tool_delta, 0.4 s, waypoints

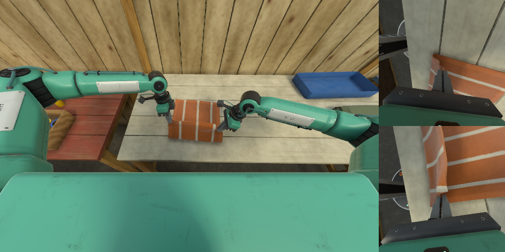R 158 562 332, -37 93 -3, 6 5 100, 4. L -101 536 369, 13 97 -22, 6 22 97, 3. Base. Head 0 58. Camera 1439, 0 85 53, 100 0 0

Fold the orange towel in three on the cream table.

R495523513504500501496 L502537514512501498501 B500500500 E500500
